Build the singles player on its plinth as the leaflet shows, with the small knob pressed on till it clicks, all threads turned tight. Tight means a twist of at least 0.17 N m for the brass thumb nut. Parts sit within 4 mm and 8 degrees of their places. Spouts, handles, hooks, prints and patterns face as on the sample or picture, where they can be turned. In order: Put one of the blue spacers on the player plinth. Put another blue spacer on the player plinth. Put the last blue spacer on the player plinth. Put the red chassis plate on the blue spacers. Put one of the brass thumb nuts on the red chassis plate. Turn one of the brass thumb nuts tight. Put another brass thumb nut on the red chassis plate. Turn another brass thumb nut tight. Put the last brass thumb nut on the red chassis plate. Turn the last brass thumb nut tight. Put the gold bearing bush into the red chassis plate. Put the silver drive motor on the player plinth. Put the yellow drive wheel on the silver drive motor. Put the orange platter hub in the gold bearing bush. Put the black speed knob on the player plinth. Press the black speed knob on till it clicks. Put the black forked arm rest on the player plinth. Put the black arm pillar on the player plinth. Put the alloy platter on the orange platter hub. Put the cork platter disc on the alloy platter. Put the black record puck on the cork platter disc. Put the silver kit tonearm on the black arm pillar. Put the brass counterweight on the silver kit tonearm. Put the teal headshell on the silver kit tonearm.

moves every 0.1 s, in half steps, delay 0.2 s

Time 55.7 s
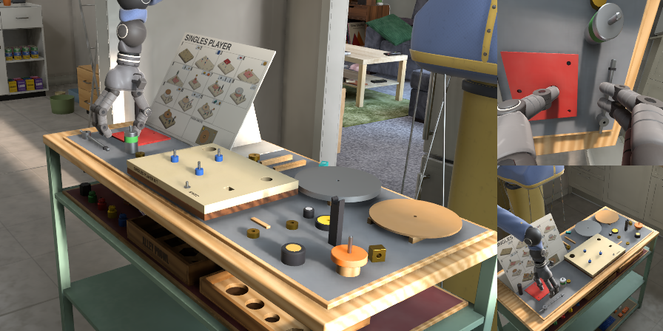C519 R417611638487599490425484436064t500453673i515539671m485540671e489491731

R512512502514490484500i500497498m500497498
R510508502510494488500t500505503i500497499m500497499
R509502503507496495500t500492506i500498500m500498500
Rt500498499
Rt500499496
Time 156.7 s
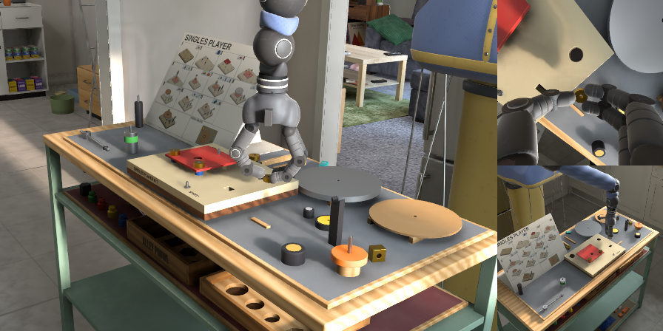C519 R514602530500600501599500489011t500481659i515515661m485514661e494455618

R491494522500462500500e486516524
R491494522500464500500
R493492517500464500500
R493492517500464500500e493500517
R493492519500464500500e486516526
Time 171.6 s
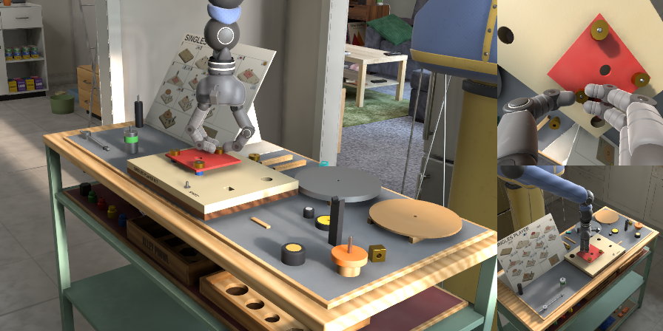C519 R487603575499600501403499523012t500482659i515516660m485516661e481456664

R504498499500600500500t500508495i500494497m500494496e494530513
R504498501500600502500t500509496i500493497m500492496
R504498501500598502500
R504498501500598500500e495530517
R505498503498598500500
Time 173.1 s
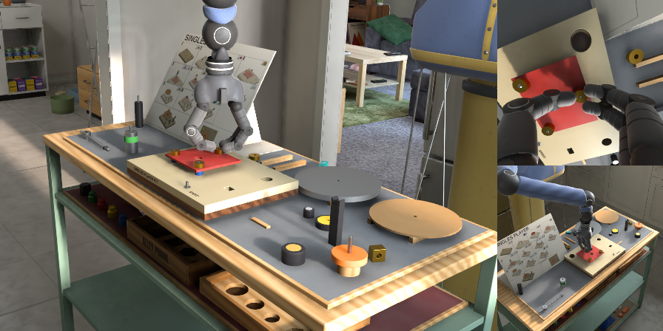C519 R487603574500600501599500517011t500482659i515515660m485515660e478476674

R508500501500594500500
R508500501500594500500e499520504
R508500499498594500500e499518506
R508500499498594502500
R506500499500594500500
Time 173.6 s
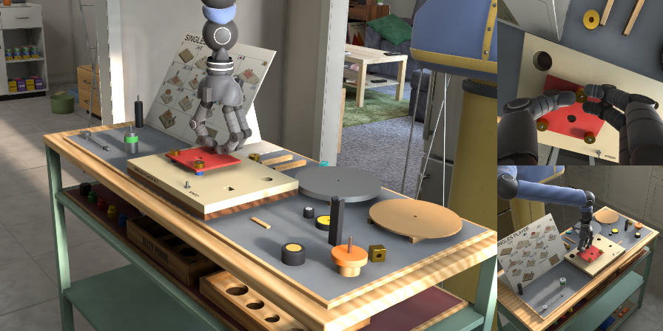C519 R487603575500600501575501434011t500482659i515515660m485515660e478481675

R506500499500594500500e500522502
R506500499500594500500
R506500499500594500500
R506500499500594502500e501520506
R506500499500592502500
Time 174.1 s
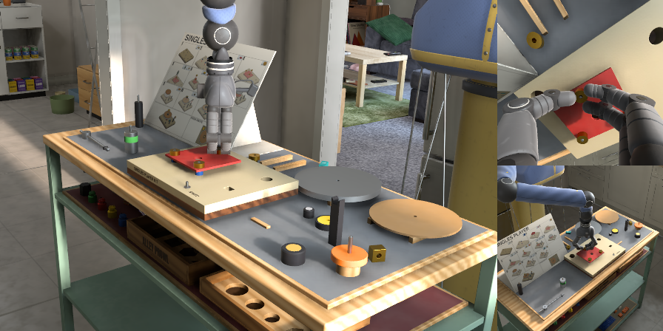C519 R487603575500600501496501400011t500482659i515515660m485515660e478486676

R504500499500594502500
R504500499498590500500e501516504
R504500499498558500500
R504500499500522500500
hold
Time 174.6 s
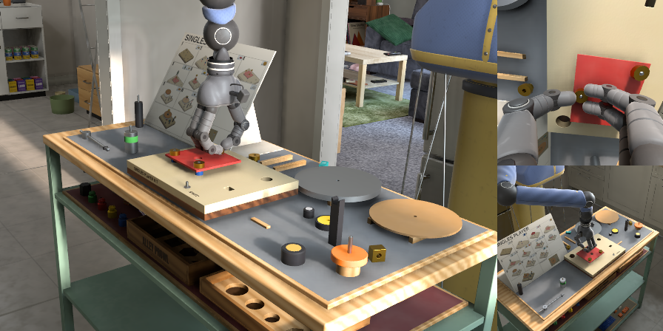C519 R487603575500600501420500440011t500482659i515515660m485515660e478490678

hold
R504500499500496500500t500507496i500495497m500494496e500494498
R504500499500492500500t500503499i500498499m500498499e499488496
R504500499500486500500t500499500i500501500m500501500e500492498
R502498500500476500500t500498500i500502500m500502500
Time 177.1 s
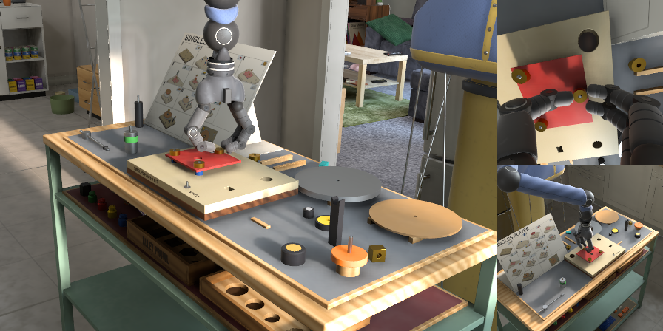C519 R487603574499600501591500541020t500478658i515520660m485520660e478470671

R504498499502402500500e502476490
R504496499500402498500t500500499
R504496499500400498500e504476487
R504498501500402500500
R502496500500402500500
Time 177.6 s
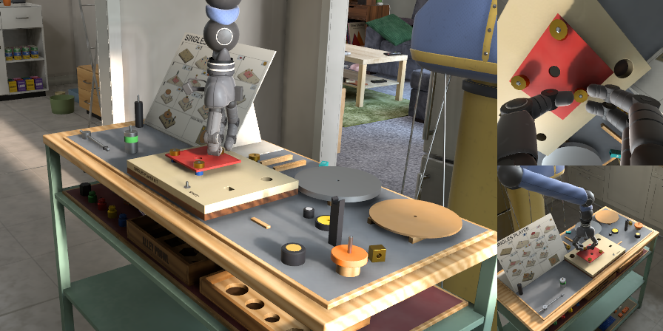C519 R487603574500600501512499599019t500479659i515520660m485520660e479464668

R502496500500400500500e505476483
R502496500500402500500
R504496499500402500500
R504498499500400500500e507476481
R502496498500408500500
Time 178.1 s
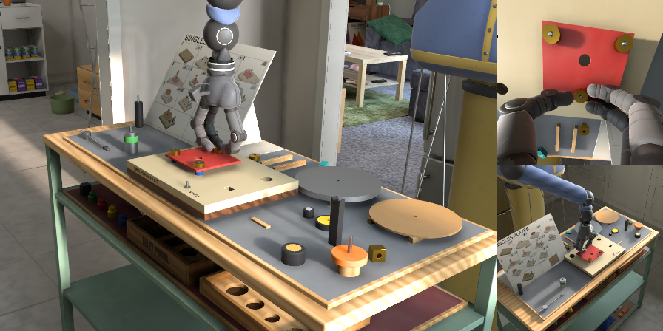C519 R487603575500600501427499569019t500478658i515520660m485520660e481456664

R502496500500444500500
R502496500500480500500
hold
hold
R504498499500504500500t500504500i500495500m500496500e497512505
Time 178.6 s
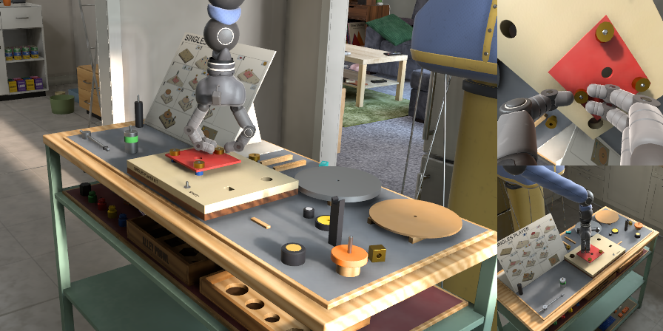C519 R487603575499600501401499512019t500478658i515520660m485520660e482451661

R504498499500506500500t500505500m500495500e494524511
R502496502500512500500i500495500m500495500e491536520
R502496502500524500500t500499500i500495500m500499500
R502498502500554502500i500495500m500500499
R502498500500582502500i500494499
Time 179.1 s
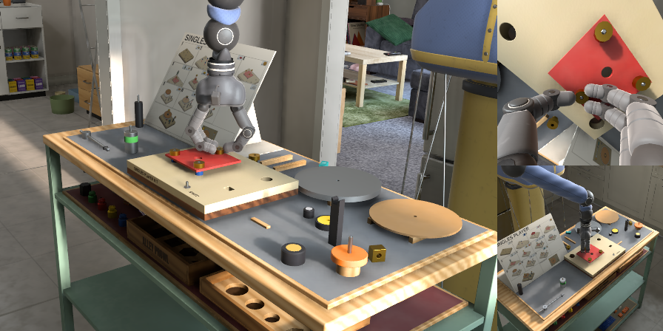C519 R487603574500600501401500517013t500481659i515515660m485518661e481455664

R504500501500596500500i500494499
R507500503500600500500t500501499i500499499m500499499e494532513
R507500503500598500500t500505498i500497498m500496498
R509500503500600500500t500504499m500497499
R509498503500600502500e496530511
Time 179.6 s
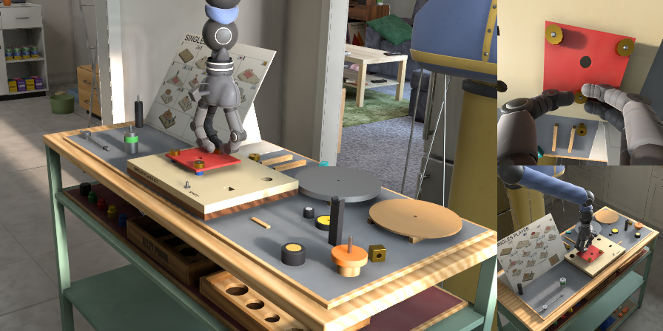C519 R487603574500600501437499578012t500480659i515511660m485518660e480462667

R509500503500598502500t500503499m500497499e497526507
R508500501500600500500e497530507
R508500501500600500500e496530513
R508500501500596500500e498520502
R510500498500592502500e498510502
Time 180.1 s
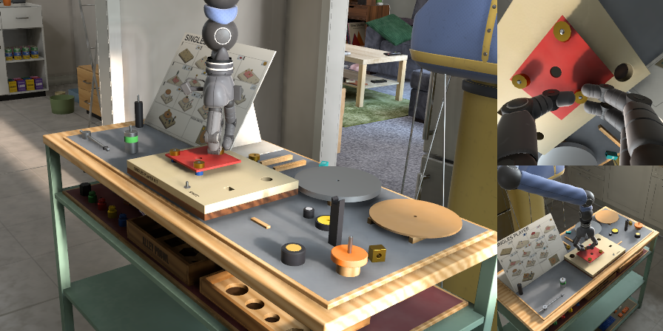C519 R486603575500600501526499597011t500481659i515511660m485517660e479468671

R508500499500590502500e498516502
R508500499500592500500e497524509
R508500499500596500500e499528504
R508500497500598502500e497528509
R508500497500600502500e497526509
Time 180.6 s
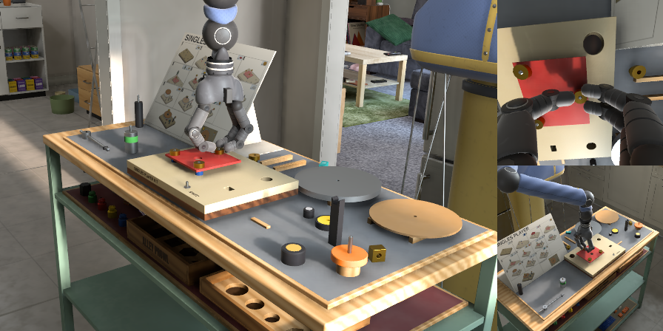C519 R487603575500600501591500542011t500480659i515511660m485517660e478472672

R506500497500598500500t500504498i500499500e499524504
R506500497500598500500
R506500497500598500500
R504500497500596500500e499522504
R504500497500594502500
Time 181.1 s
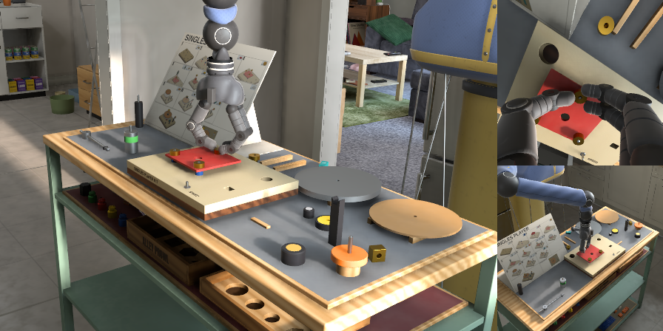C519 R487603575500600501588501452011t500480658i515511660m485517660e478478674

R504500497500594502500
R504500497498594502500t500505498i500498499m500496498
R502500500498594502500
R502500500500596500500t500506497i500497499m500495498e500518502
R502500500500596500500
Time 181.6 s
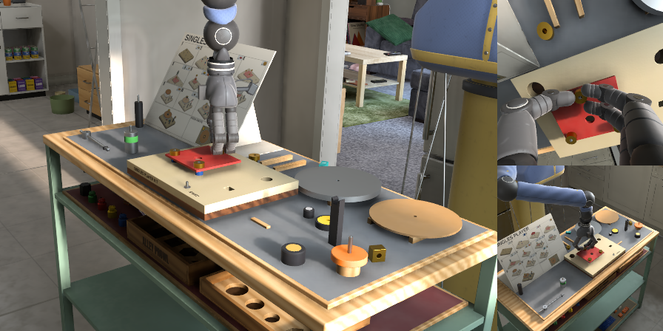C519 R487603575499600501518501402011t500480658i515511660m485517660e478484676

R502500500500594500500e500516502
R502500502500594502500t500507497i500496499m500494497
R502500502500594502500
R502500502498564500500t500508496i500495498m500493496
R502500502500524500500
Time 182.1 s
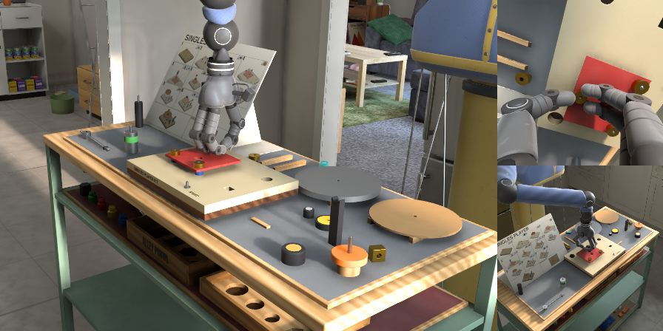C519 R487603574500600501435501424011t500481658i515511660m485517660e478488676

Rt500509495i500494498m500492496
hold
Rt500509496e500498500
Rt500504498i500498499m500497498e500490502
R503500504500496500500t500499500i500501500m500501500e500488498
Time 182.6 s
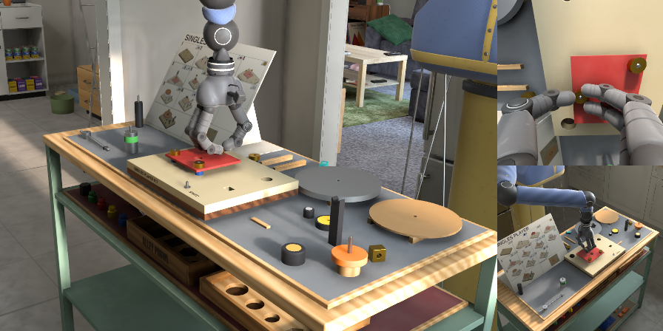C519 R487603574500600501416500445011t500481658i515511660m485517660e478490677

R503500504500488500500t500498500i500502500m500502500e498486500
R502500502500480500500t500496500i500503500m500503500
R502500502500454500500t500496500i500504500m500504500
R502498502500424500500i500504501m500504501
R502498502500410500500t500499500i500503501m500501500e499482494
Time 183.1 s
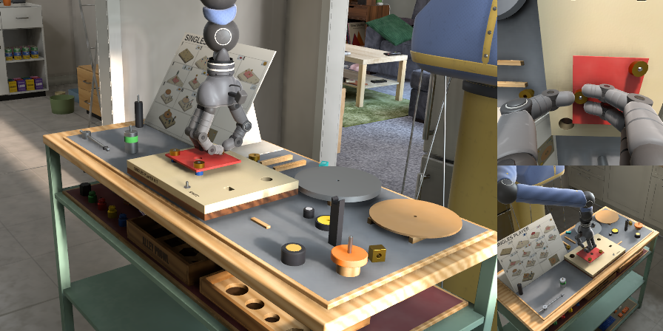C519 R487603574500600501421500439013t500479658i515512659m485518660e478487677

R504496499500406500500t500501500
R504496497500406500500
R504500499502406500500i500504500e499486492
R502496500502406500500
R502494500500406500500
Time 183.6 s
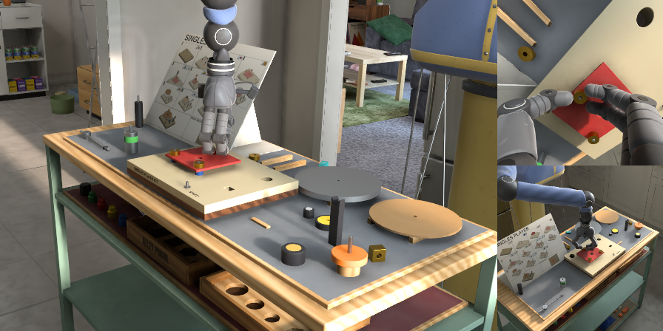C519 R487604575500600501490501400019t500477658i515516660m485521660e478483676

R502496500500406500500t500501500e500484498
R504498499500404500500
R504498497500404500500e501482492
R504498499502402500500
R504496497502402500500e500480490
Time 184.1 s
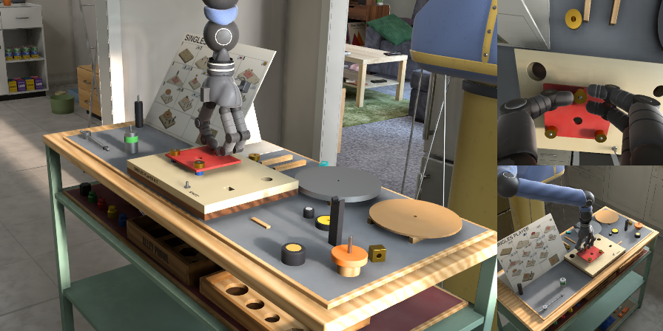C519 R487603575499600501572501430020t500478659i515520660m485521660e478478674

R502498500500402500500
R502496500500404500500e501478496
R504498499500402500500
R506496497502402500500
R504496499502402500500e502478488
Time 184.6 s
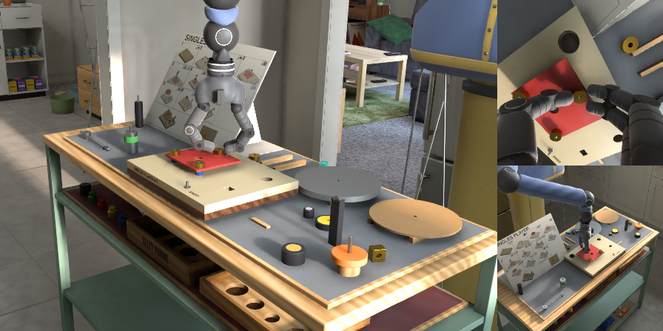C519 R487604575499600501599501515020t500478658i515520660m485521660e478472672

R504498499500402500500t500501500
R504498501500402500500e503480491
R502498502500402500500
R502496500500402498500e504476487
R504496499502402498500
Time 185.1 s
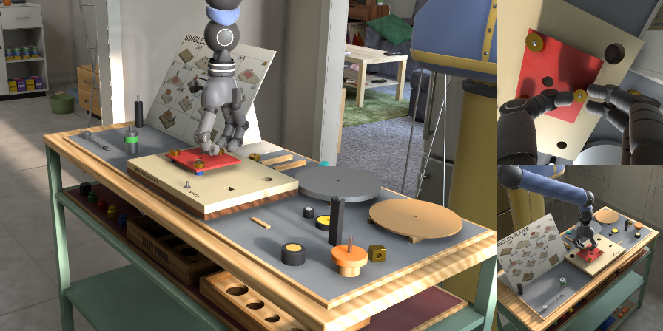C519 R487604574499600501546500589019t500478659i515520660m485521660e479465669

R504496499500402500500
R504498499500404500500
R502496500500404500500e507472481
R502496500500410500500
R502496500500444500500
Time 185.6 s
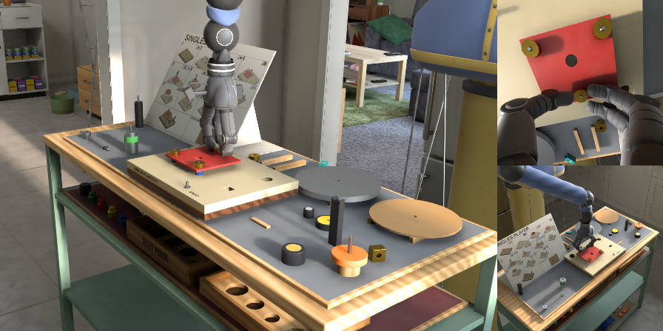C519 R487604574500600501456499590019t500479659i515520660m485521660e480458665

R502496502500480500500
R502498500
hold
hold
R504496499
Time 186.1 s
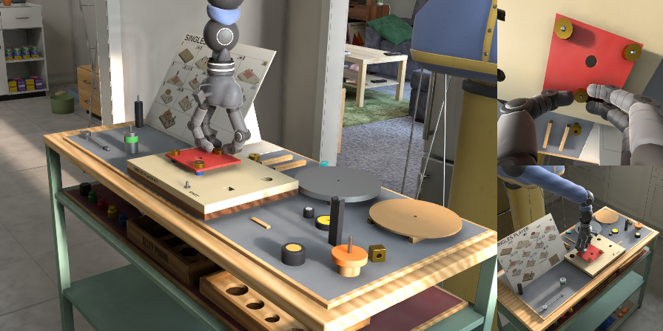C519 R487604575500600501422499562019t500479659i515520660m485521660e481454663

hold
R504496499
R504496499
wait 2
R504496499500502500500t500505500i500495500m500495500e497514505
R504496499500506500500e495524507
R502498502500512502500i500499500m500495500e492534515
R502500502500524502500t500499500m500495500
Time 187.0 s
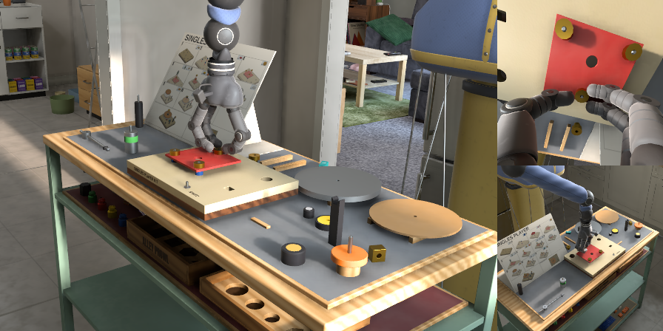C519 R487603574500600501422499563017t500480659i515519660m485520660e481454663

R502500502500554500500i500501499m500495500
R502500500500584500500m500495500
R502498500500596500500t500501499i500499499m500499499
R504498499500596500500t500506497i500494498m500496497e496530511
R504498499500600502500t500508496i500493497m500494496
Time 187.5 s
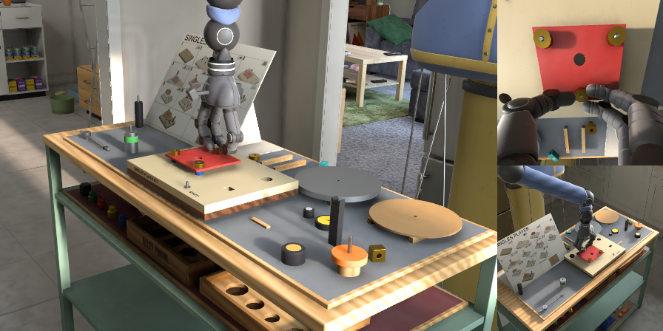C519 R487603575500600501454499589013t500481659i515519660m485513661e480462667

R502498500500600502500
R502498502500598500500t500508496i500492497e496528513
R505498503500596500500t500509495m500499500
R505498503500596502500i500491496m500499500e497522509
R505498503500592502500t500510495i500491496e499508504
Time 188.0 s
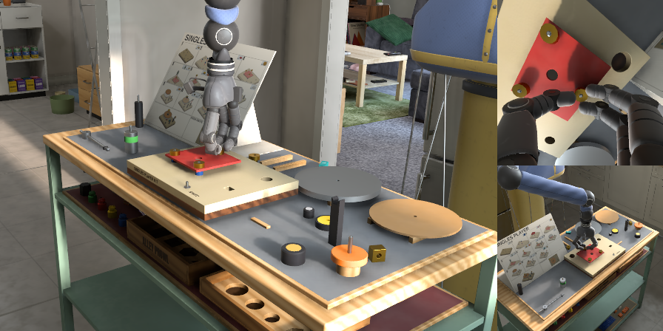C519 R487603574500600501543499590009t500482659i515518660m485508658e479469670

R507498503500590500500t500511494i500490495m500499500
R507498503500590500500e499518506
R507500503500594500500
R509500503500598500500t500513493i500490495m500499500
R509500503500598500500e498524510
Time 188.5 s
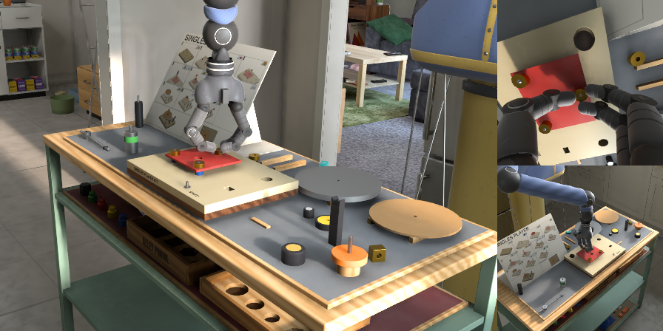C519 R487603574500600501597500524008t500482659i515517660m485508658e478472672

R509500503500596500500t500514492i500489494m500498500e499522506
R510500502500594502500e499524504
R510500502500594502500
R510500502500594500500
R510500502500594500500
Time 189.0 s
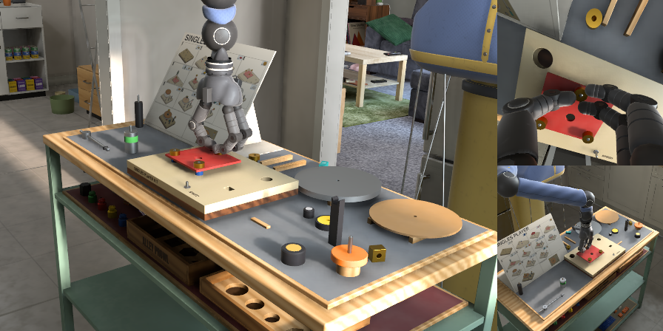C519 R486603574499600501578501437008t500482659i515517660m485508658e478478674

R512500500500592500500
R512500500500594500500
R512500498498594500500t500514491i500488493e498512500
R512500498498594500500e500510498
R510500498500592500500e500518502
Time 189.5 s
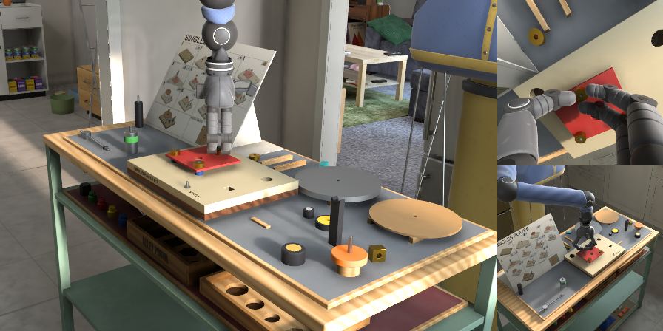C519 R486603575500600501500501400008t500482659i515517660m485508658e478485676

R510500496500592500500t500515491i500485493m500496500e500520502
R509500495500592502500e502524502
R507500495500562500500e500516500
R507502495500524500500
Rt500514491i500487493m500492495
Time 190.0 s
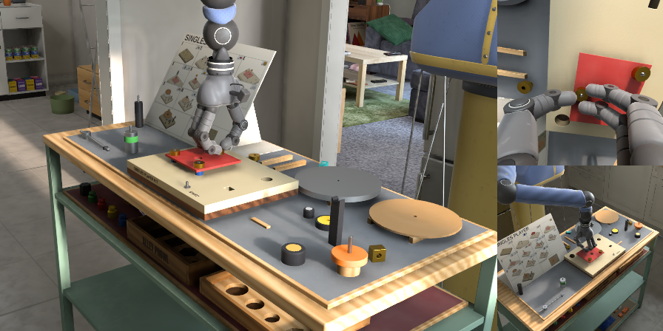C519 R487603575499600501422500437008t500483659i515518661m485508659e478488677

R505502495
Rt500512493i500488494m500493496
R505502495500496500500t500505497i500495498m500497498
R505502495500494500500t500499500i500501500m500501500e499488496
R507502495500488500500t500498500i500502500m500502500e498472490
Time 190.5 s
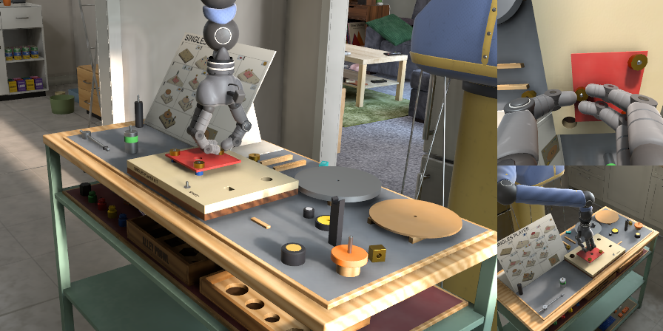C519 R487603575499600501416500446007t500483660i515518661m485508659e478488677

R507500495500478500500t500497501i500504501m500504501e500462486
R505498493500456500500t500495500i500505500m500505501e501454482
R505498493500430500500m500513502e502462484
R507498493500414500500t500498499i500499499m500516503
R507496493500408498500m500517505e501480492
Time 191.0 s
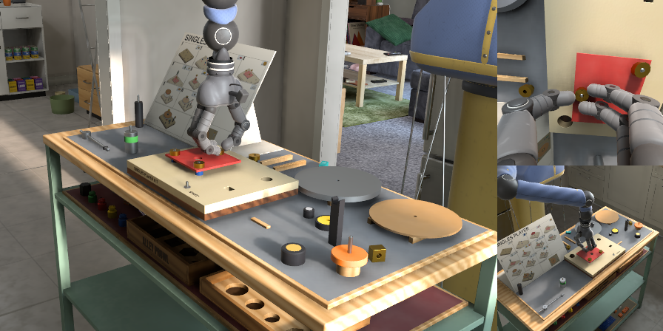C519 R487603575499600501427500432012t500480660i515521661m485508657e478479675

R507498495500404500500t500501500m500514504e502478488
R504496497500402500500m500502501e502476490
R502496500502402500500m500496500
R502496500500408500500
R502498500500410500500m500496499e500502498
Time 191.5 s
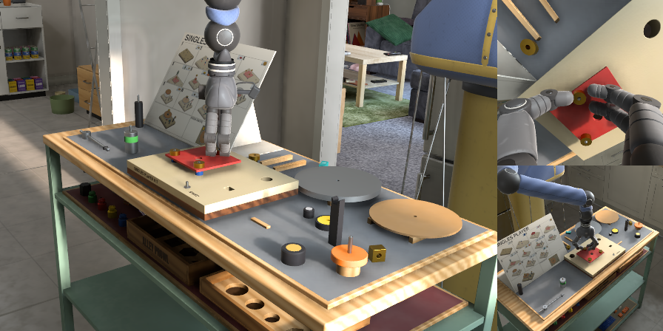C519 R488604574499600501504501400023t500478659i515521661m485526661e478473672

R502498500500410500500t500501499
R504498499502406500500
R504498497502406500500t500501499e502482488
R504496497500406500500
R504496499500414500500e503482491
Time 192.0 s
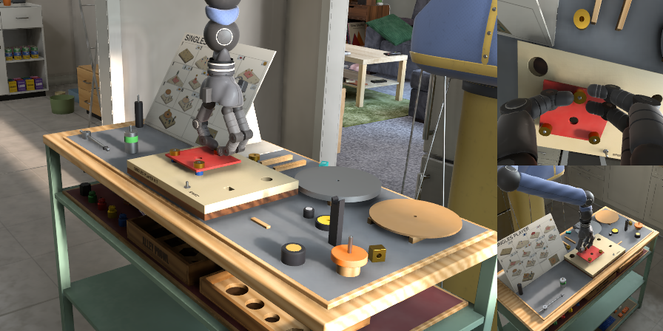C519 R487604575499600501579501439020t500478658i515520661m485520660e479470671

R504498499500448500500
Rt500502500
hold
hold
Rt500500501i500494499m500495500
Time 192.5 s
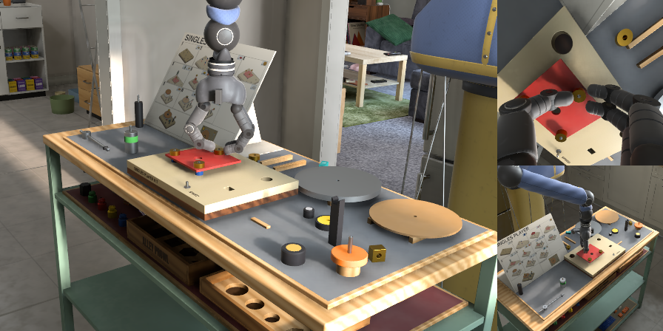C519 R487603574499600501600501494020t500478658i515520661m485520660e479465669

R504498501500506500500t500499500
R504498501500514500500i500495500m500495500
R504498501500526500500i500495500m500495500
R504498499500554500500i500495500m500495500e498514502
R504498499500580500500i500495500m500495500
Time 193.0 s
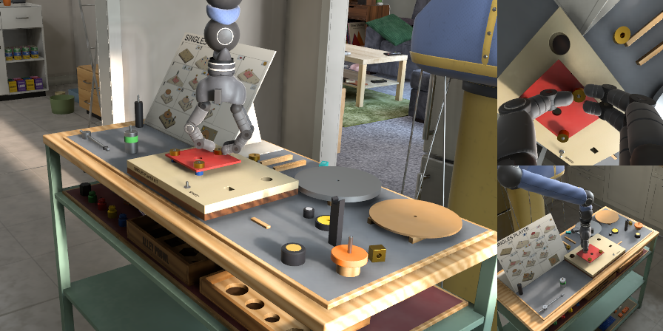C519 R487603574499600501599501487015t500477658i515515660m485515660e479466669

R502498502500592500500i500495500m500495500
R502498502500596500500t500503500i500499500m500499500e497526509
R502500502500598500500t500508497i500496497m500495497
R502500502500596502500t500512495i500493495m500491494
R505500503500594502500t500514493i500491494m500488493e497524509
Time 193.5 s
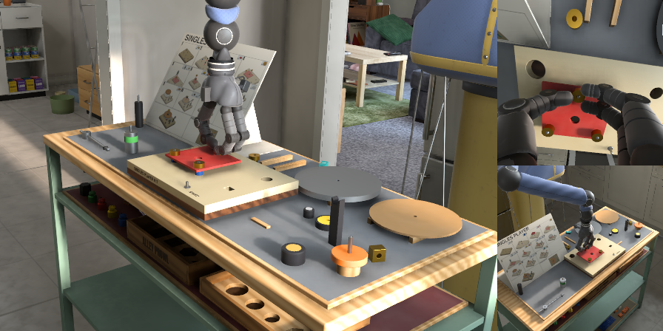C519 R487603574500600501561501420012t500477659i515510661m485512661e479471671

R505500503500596500500
R505500503500596500500e499526506
R507500503500596500500m500487492
R507500503500594500500e499522506
R507500503500596500500
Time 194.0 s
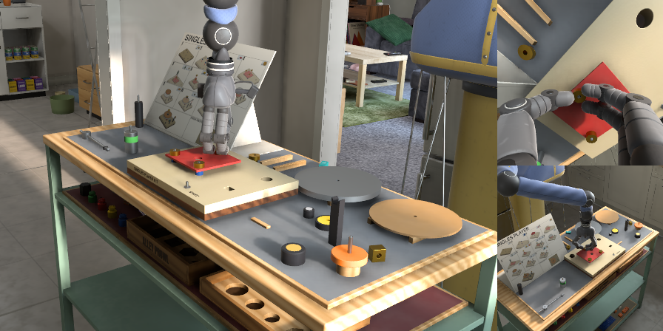C519 R487603574499600501475501403011t500479658i515511661m485513661e478476673

R506500501500594502500
R506500501500564502500
R506500501500526500500
Rt500511494i500489493m500484491
hold
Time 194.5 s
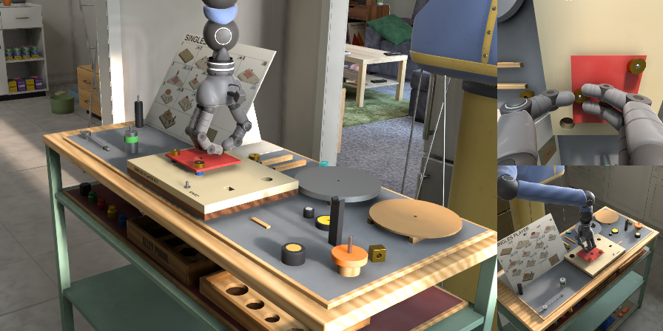C519 R487603574499600501417500445011t500480658i515511661m485515661e478482675

Rt500512494m500483490
R506500501500502500500t500513493i500488492m500482489
R506500501500506500500
R506500501500514500500
R506500501500522500500e498504502
R507500503500528500500
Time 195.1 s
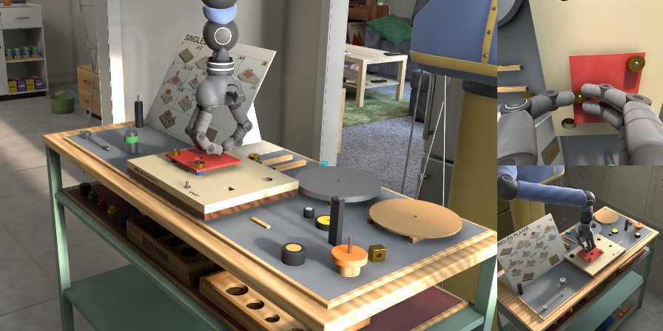C519 R487603574500600501414500448011t500480658i515511661m485515661e478482675

R507500503500530500500
R507500503500522500500
hold
hold
Rt500511494i500492495m500483490
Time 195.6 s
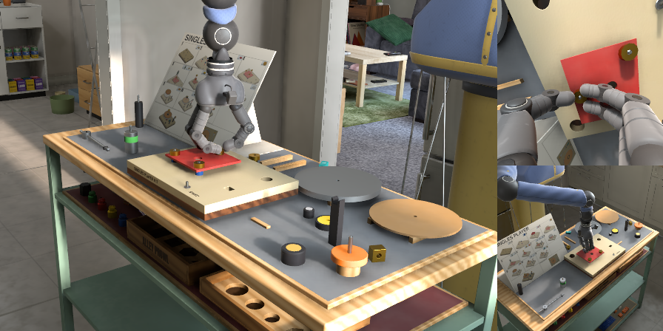C519 R487603574500600501406500467010t500480658i515509660m485516662e478483675

Rt500504498i500497498m500492496
Rt500499500i500501500m500501500
Rt500498500i500502500m500502500
Rt500496500i500503500m500503500
Rt500495500i500504500m500504500
Rt500495500i500512500m500506499
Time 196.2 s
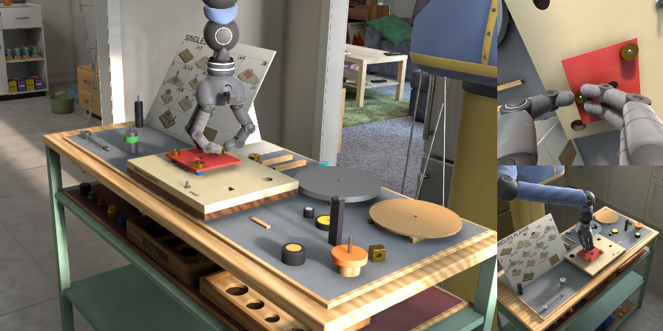C519 R487603574500600501405500468013t500479658i515511660m485518662e478483676

Rt500499501i500514501m500504499
Ri500514501m500502499
Rt500501500i500504500m500500499
Ri500499500
Ri500497500m500499500
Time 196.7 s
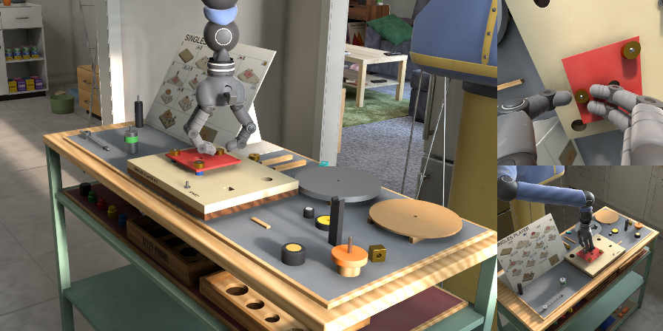C519 R487604575500600501405500468027t500476659i515526660m485523661e478483676

R502494500
R502478500
R504458499i500499500e500466502
R504448499e502454498
R504448497e501472504
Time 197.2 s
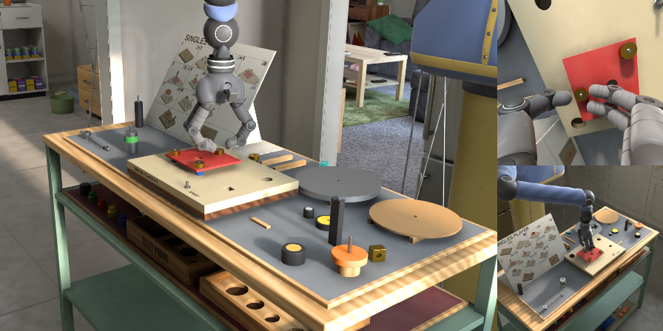C519 R487601575500600501405500468025t500476658i515523660m485523660e478483676

R502468500
R502488502
R502496500
hold
hold
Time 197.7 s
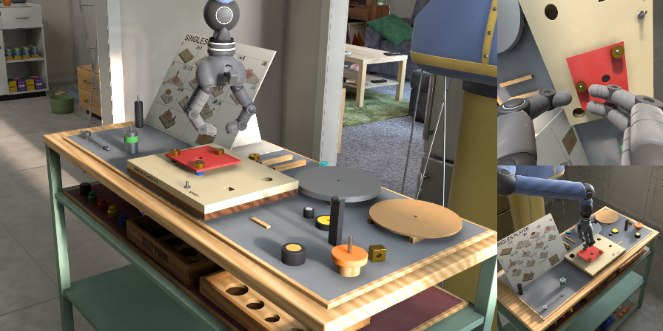C519 R487593575500600501405500468024t500476658i515523660m485522660e478476677

Rt500495506i500505506m500505505
Rt500477517i500524517m500524516
Rt500455520i500548519m500548519
Rt500444511i500556511m500556511
Rt500458501i500538502m500538502
Rt500476497i500520498m500520498
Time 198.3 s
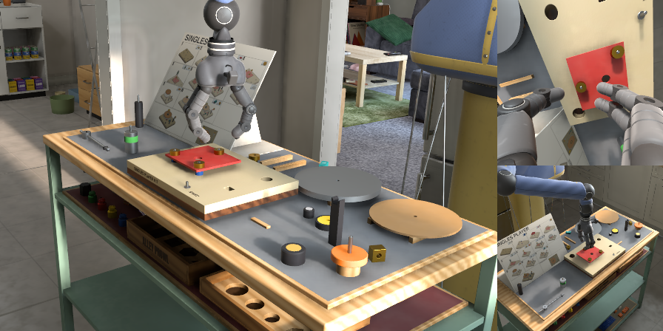C519 R487593574500600501405500468073t500452676i515547677m485547677e478475677

Ri500509498m500510498
hold
Rt500502499i500499499m500499499
R507490503500498500500t500511500i500489500m500488500
R512482510500496500500t500512500i500489500e502476510
